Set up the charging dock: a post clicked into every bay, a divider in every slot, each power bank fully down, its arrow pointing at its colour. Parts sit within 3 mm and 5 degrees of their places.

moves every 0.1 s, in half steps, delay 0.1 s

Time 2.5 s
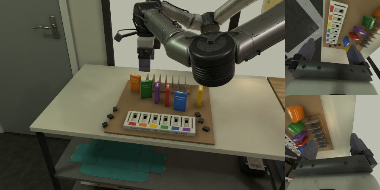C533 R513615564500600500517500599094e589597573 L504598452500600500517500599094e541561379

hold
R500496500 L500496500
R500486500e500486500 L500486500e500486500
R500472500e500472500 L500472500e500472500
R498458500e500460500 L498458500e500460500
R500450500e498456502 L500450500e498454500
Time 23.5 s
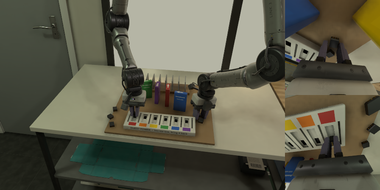C533 R491665465501600499401501516011e470583536 L564672467488599497596512524028e601578410

R504504501502500502500
hold
R500502500
R500502500500500498500
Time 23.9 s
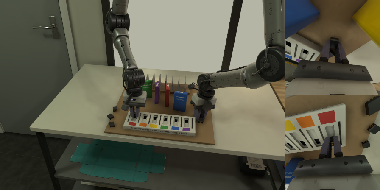C533 R491666465499600500401499517011e470583535 L564672467489599497596512524019e601578410

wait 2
R500506500
R500512500
R500518500
R500522500
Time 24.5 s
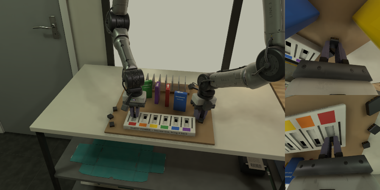C533 R491666465500600500401500517011e470583535 L564672467488599497596512524019e601578410

hold
hold
R500512500 L502488498
R500504500500500500513 L502478498500506500500
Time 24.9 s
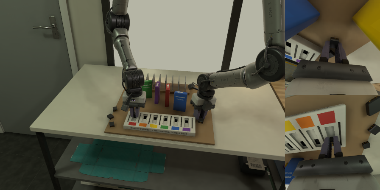C533 R491666465500600500401500517011e470583535 L563672467488599497596512524019e601578411

R500502500 L504480503499518496500
L502490509498530491500
L501496515498542489500e478502500
L505498515500548490500e483502503
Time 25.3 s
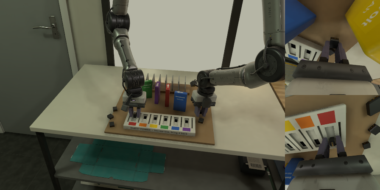C533 R491667465500600500401500517024e470583535 L564669468492600498599508509019e599577408

L505502513500546490500e490504508
R500496500500500500512 L504504511500540490500e490504508
R500486500 L502508509502532492500e492504509
R496476499500498500500 L501508506501522496500e494502507
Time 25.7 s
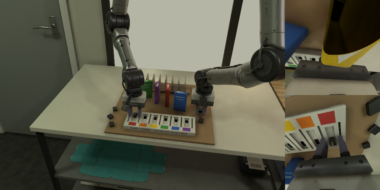C533 R491666465500600500401500517036e470583535 L565669471499600499598501478019e596578410

R479466494500490500500 L500506502500512498500e497502504
R455464489500482500500 L500502502
R422478482500470500500
R402498478500460500500
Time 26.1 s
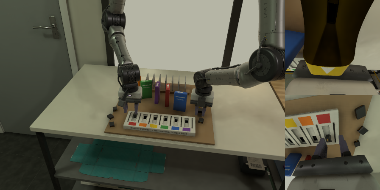C533 R485660464500600500400500508036e465581536 L565670472500600500595500470019e596579411

R399516475500460500500
R415528479500466500500
R447532487500476500500
R476528495500486500500
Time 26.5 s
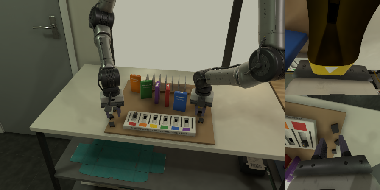C533 R466663459500600500402500481036e452578530 L565670472500600500596500470019e596579411

R494516499
R500506500
hold
hold
hold
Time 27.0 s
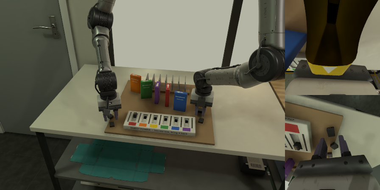C533 R464666459500600500403500478036e451578528 L565670472500600500596500470019e596579411

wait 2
R500510500 L500504500
R500520500 L500510500
R500526498 L500510500
R500526500 L502508500
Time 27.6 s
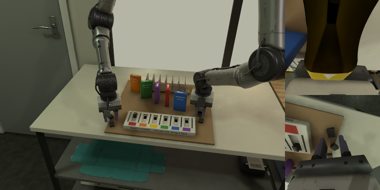C533 R464668459500600500403500478036e452578527 L565671472500600500596500470019e595579411

R500520500
R500514500 L500502500
hold
hold
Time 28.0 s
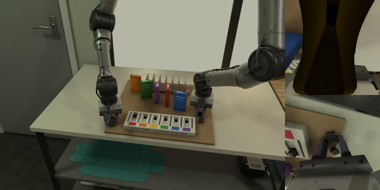C533 R465672459500600500402500478036e454579525 L565672472500600500596500470019e595579412

L500500500
R500500500500500500464
hold
hold
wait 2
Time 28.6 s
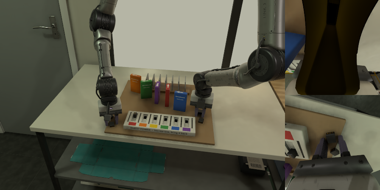C533 R464673459500600500403500478029e454579525 L565672472500600500596500470019e595579412

hold
hold
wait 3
R500486500 L500500500500500500513
R504474499500496498500
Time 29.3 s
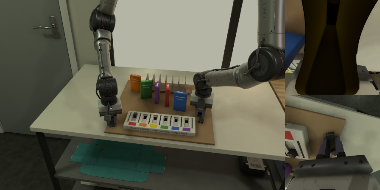C533 R464673459500600500403500478019e454579525 L565672472500600500596500470019e595579412

R523464497500480490500
R546462493498464479500
R564464488494448468500
R576470487491438464500 L500498500
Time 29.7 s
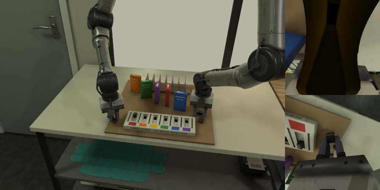C533 R469666458507600500406506465019e451577527 L565672472500600500596500470032e595579412

R582476486486436460500 L500486498
R585478484482436460500 L496472497500498502500
R585480484477438461500 L480456488500494512500
R585480484473438462500 L458442477501490527497
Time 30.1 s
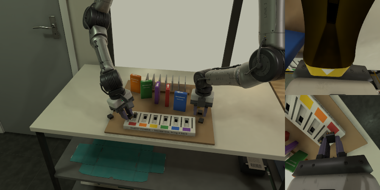C533 R485661456533594500435523428019e448576523 L565669471499600500596500471032e596578410

R585480484469440461500 L440436463502486539500
R583480484465444460500 L425436456503482547500
R576482487464450464500 L416440452504482550500
R567484489466458469500 L412442452506482550500e526478473
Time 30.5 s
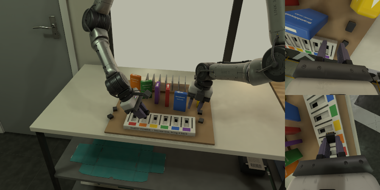C533 R503657452558582500477517404019e449577517 L554657465475597500595524480032e603574403

R553488490476472479500 L410446449508482553500e523480478
R536490493486486487500 L408450451510484551500
R519496498 L415464458509486545500
L421478466509490536500
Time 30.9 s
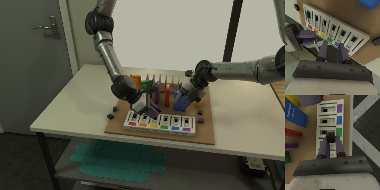C533 R514654450570571500500501400019e453579514 L535645455443582500582557494029e607570399

L443498480505494524500
L463510491
L484512501
hold
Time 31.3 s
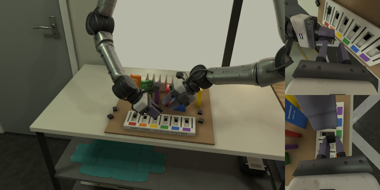C533 R515654450571571500500500400019e453579514 L523644450429571500571571500029e607571400

hold
hold
hold
L496506499
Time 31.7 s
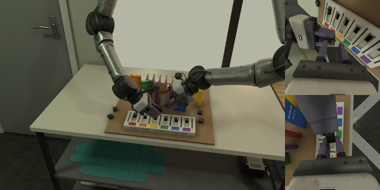C533 R515654450571571500500500400019e453579514 L522644450429571500571571500029e606572401

L490514498
L484518499
L482516500
L485512501502500500500
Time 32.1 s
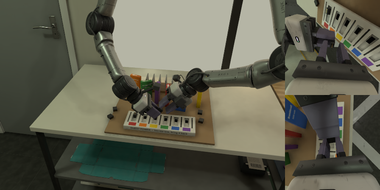C533 R515654450571571500500500400019e453579514 L520647450429571500571571500029e604572402

L492510500
hold
L498502500
L498500500
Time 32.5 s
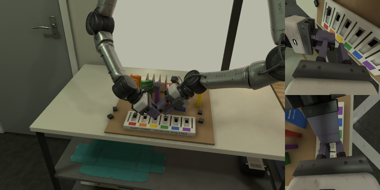C533 R515654450571571500500500400019e453579514 L518649450429571500571571501029e602573403

L498500500500500500471
hold
hold
hold
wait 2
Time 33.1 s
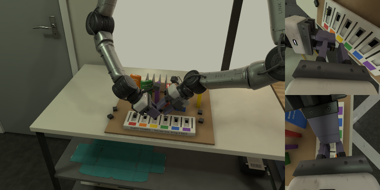C533 R515654450571571500500500400019e453579514 L518649450429571500571571501029e602574403

hold
hold
hold
hold
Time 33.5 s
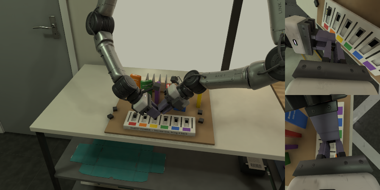C533 R515654450571571500500500400019e453579514 L518649450429571500571571501011e602574403

hold
hold
R500500500500500500513
hold
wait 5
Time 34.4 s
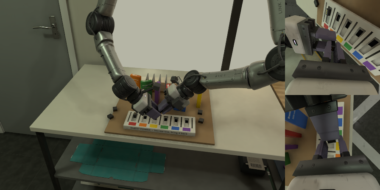C533 R515654450571571500500500400032e453579514 L518649450429571500571571501011e602574403

hold
R494494501500500500504 L504496501498500498500
R484484501 L512490500499500496500
R460480506505504507500 L516488503498502489500
R434484515513514519500 L515490507498504481500
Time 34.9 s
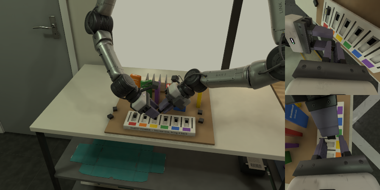C533 R513652450571571500500501400036e452578514 L520647450431572500572569500011e603573402

R411496529520524533500 L508496512495506473500e457492473
R396508538524534542500 L507502516495506464500
R393520544523540546500 L507504518496508458500
R393526546521544547500 L510506522497508453500
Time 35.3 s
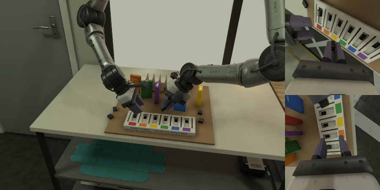C533 R494652456551586500479512403036e443574521 L522647453447585500585552495011e596572397

R394528548519544547500 L509506524496510450500
R392530548515546548500 L509506524496512450500
R397534545511546545500 L506508520497510454500
R406538540508544542500 L507510516500508461500
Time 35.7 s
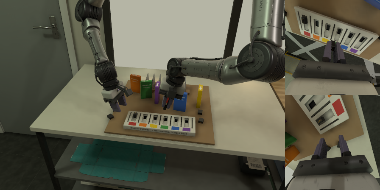C533 R472658466520598500446511417036e439570531 L524648457479598500597521487011e581571397

R429538530503534533500 L506512509500506469500
R457536520502520521500 L505512505500504478500
R482526509500508508500 L502510502500502488500
L500504500499500494500
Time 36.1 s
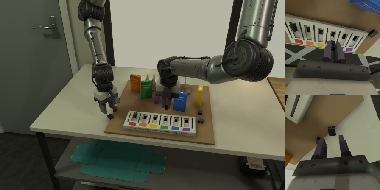C533 R459665472501600500429501430036e441570535 L525651459499600500599501484011e571571399

R500504500
L500500502500500500500
hold
hold
